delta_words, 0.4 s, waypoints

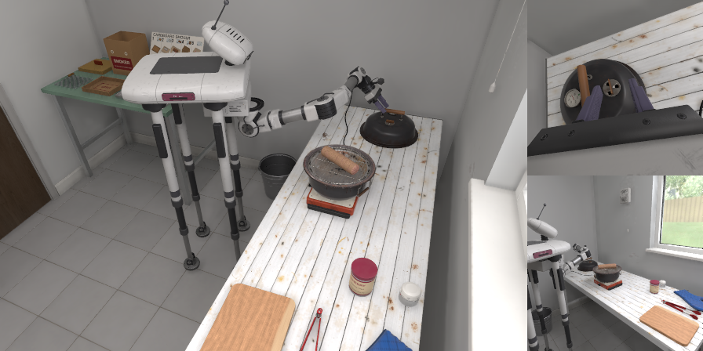R 587 932 1694, 64 70 -31, -47 3 -88, 46. Base. Camera 1118, -3 62 78, 100 4 0

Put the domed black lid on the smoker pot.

R left 1 up 1 near 1 tipaway 0 B534520541
